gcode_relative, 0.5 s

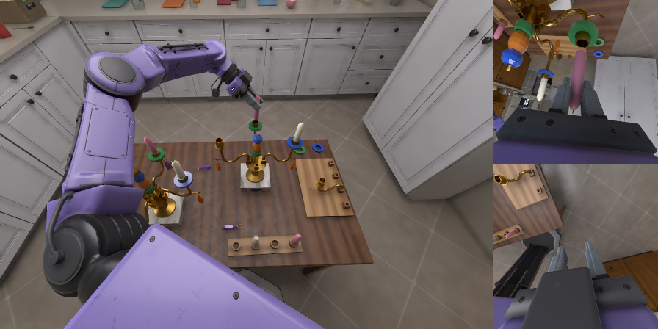R 522 -359 407, 0 0 -100, 39 -92 0, 35. L 647 279 313, 16 -70 -69, 97 25 -4, 23. Base. Head 29 54. Camera 114 35 746, 51 28 -81, 48 -88 0

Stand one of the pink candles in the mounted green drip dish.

T2 G91 G1 X-0.9 Y0.0 Z-12.4 A0.0 B0.0 C0.0 S0.4
